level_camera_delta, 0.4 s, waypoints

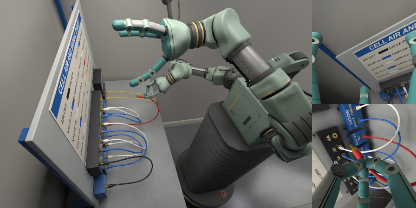R -3 631 632, -76 62 -20, 60 55 -58, 0, tips 0 -3 146, 5 6 147, -7 3 147. L -54 196 348, -96 17 -21, -21 0 98, 142, tips 0 82 147, 71 -41 147, -71 -41 147. Base. Camera 1732, 6 74 67, 100 -8 0

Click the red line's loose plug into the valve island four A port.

R437490496530478512554t500531474i462475459m540478458 L500500500 B500500500
